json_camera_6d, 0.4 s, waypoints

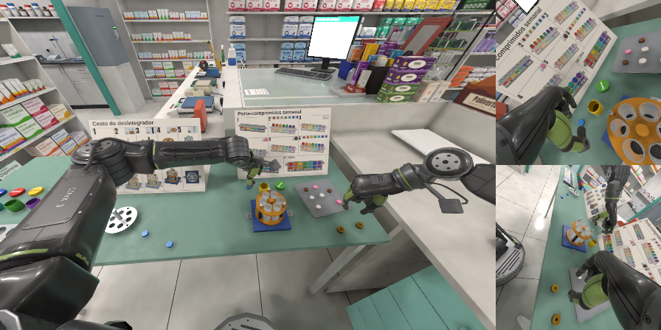R 323 131 498, 0 76 65, -94 -23 27, 18, tips 15 24 124, 15 70 125, 6 43 74, -10 41 66, -22 39 60. L 31 56 630, 0 76 65, -44 58 -69, 25, tips 16 -19 107, 16 -73 107, 7 -43 74, -10 -40 66, -21 -39 60. Base. Camera 547, 0 -76 -65
{"right": {"position": [0.323, 0.131, 0.498], "rotation": [-0.354, 0.611, -0.708, -0.935, -0.234, 0.266], "gripper": 0.018, "thumb": [0.015, 0.024, 0.124], "index": [0.015, 0.070, 0.125], "middle": [0.006, 0.043, 0.074], "ring": [-0.010, 0.041, 0.066], "little": [-0.022, 0.039, 0.060]}, "left": {"position": [0.031, 0.056, 0.630], "rotation": [0.899, 0.283, -0.333, -0.437, 0.581, -0.687], "gripper": 0.025, "thumb": [0.016, -0.019, 0.107], "index": [0.016, -0.073, 0.107], "middle": [0.007, -0.043, 0.074], "ring": [-0.010, -0.040, 0.066], "little": [-0.021, -0.039, 0.060]}, "base": [0.000, 0.000, 0.000]}

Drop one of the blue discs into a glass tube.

{"right": {"position": [0.323, 0.131, 0.498], "rotation": [-0.354, 0.611, -0.708, -0.935, -0.234, 0.266], "gripper": 0.018, "thumb": [0.014, 0.023, 0.124], "index": [0.015, 0.069, 0.125], "middle": [0.007, 0.043, 0.074], "ring": [-0.010, 0.041, 0.065], "little": [-0.021, 0.039, 0.060]}, "left": {"position": [0.001, 0.071, 0.694], "rotation": [0.902, 0.282, -0.327, -0.432, 0.592, -0.681], "gripper": 0.022, "thumb": [0.015, -0.019, 0.106], "index": [0.017, -0.071, 0.108], "middle": [0.006, -0.043, 0.073], "ring": [-0.010, -0.041, 0.066], "little": [-0.021, -0.040, 0.060]}, "base": [0.000, 0.000, 0.000]}
